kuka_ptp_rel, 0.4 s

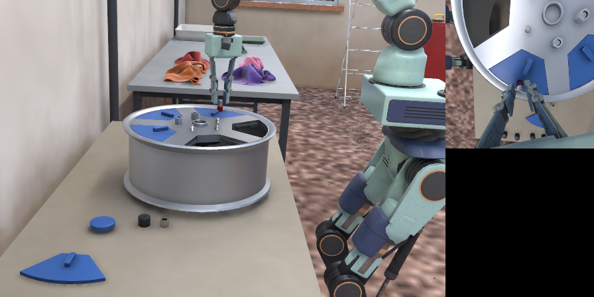R joints -2 35 -15 103 12 43 -133, 515 -83 226, 0 0 -100, 91 41 0, 24. Torso joints 385. Base. Camera 432 1375 567, 4 -94 -33, -100 -6 5

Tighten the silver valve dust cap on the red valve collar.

PTP_REL {A1 -3.27, A2 0.50, A3 -4.27, A4 -0.03, A5 3.48, A6 0.56, A7 9.60}
GRIP(0.0)
